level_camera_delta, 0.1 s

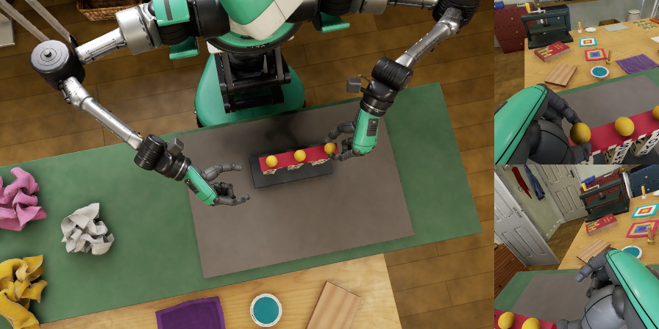R -14 827 70, 87 45 20, 23 -1 -97, 38, tips 15 10 125, 15 83 126, 7 43 74, -10 40 66, -21 39 60. L 210 838 156, -53 84 -14, -20 3 98, 11, tips 16 -27 124, 16 -62 125, 7 -45 62, -10 -43 56, -22 -42 51. Base. Camera 1865, 0 99 14, 100 0 0

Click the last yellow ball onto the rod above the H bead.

R500500500t500500500i500500500m500500500r500500500l500500500 L500504500500500500489t501489497i502511497m500501501r500500500l501501501 B500500500
